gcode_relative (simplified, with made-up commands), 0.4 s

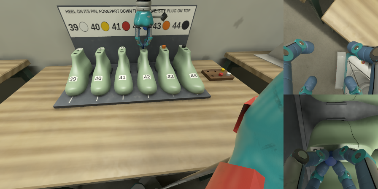R 539 -403 150, 0 1 -100, -16 99 1, 12, tips 0 -12 122, 13 0 122, 0 13 123, -12 0 123. L 385 325 224, 31 0 -95, 71 -66 23, 65, tips 0 39 123, 39 0 123, 0 -39 123, -39 0 123. Base. Head -40 43. Camera 139 -54 311, 56 -47 -68, -65 -76 0

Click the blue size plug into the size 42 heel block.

T1 G91 G1 X-0.1 Y0.0 Z-3.7 A0.0 B0.0 C0.0 S0.0
T1 M100 (thumb) 0.0 14.9 -14.3
T1 M100 (index) -18.7 0.0 -21.0
T1 M100 (middle) 0.0 -18.9 -22.3
T1 M100 (ring) 18.9 0.0 -22.3
